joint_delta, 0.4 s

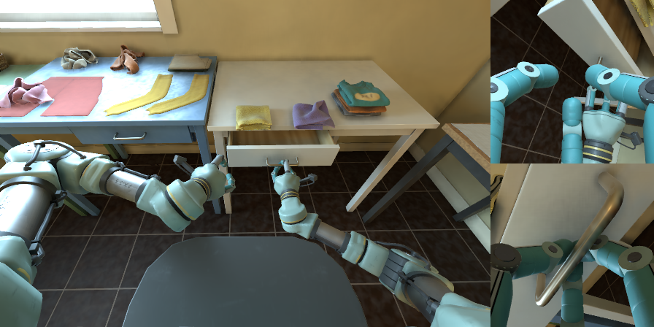R joints 26 28 -63 96 -32 -66 -70, 606 -148 716, 99 0 -11, -11 0 -99, 0, tips 0 -6 142, 5 4 143, -5 3 143. L joints 75 33 -103 141 46 -111 -50, 473 66 833, 79 -24 -57, 55 -16 82, 27, tips 0 21 146, 19 -11 146, -19 -11 147. Torso joints 261. Base. Head 0 49. Camera 106 -1 1293, 66 0 -76, 0 -100 0

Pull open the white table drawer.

R444520503580487454493528t500519486i472482473m528484474 L500500500501500499501501i500500500m500500500 B500500500 E500499
